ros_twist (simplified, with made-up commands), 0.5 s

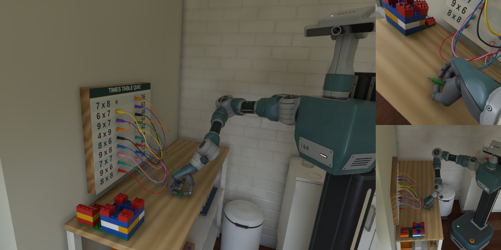R 485 -215 2, 7 23 -97, 95 -30 0, 11, tips 17 29 107, 17 65 108, 7 44 74, -10 40 66, -21 39 59. Base. Camera 667 543 511, -25 -93 -26, -97 24 5

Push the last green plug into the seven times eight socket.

twist: {linear: {x: -0.001, y: 0.000, z: -0.013}, angular: {x: 0.00, y: 0.00, z: 0.00}}
gripper: {position: 0.006}
thumb: {thumb_x: 0.000, thumb_y: 0.008, thumb_z: -0.001}
index: {index_x: 0.001, index_y: -0.008, index_z: 0.000}
middle: {middle_x: 0.000, middle_y: 0.000, middle_z: 0.000}
ring: {ring_x: 0.000, ring_y: 0.000, ring_z: 0.000}
little: {little_x: 0.000, little_y: 0.000, little_z: 0.000}
cmd_vel: {linear: {x: 0.000, y: 0.000}, angular: {z: 0.000}}
